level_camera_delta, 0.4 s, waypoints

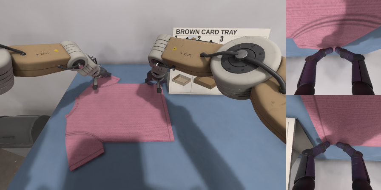R 65 428 510, 0 86 50, -100 1 -1, 16, tips 0 -17 145, 0 16 145. L -222 428 577, 0 73 68, -100 0 0, 3, tips 0 12 142, 0 -8 141. Base. Head 0 45. Camera 1243, 0 71 70, 100 0 0

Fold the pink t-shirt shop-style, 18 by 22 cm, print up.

R499499500500500500517t500492502i500508502 L500500501500500500525t500510504i500485506 B500500500
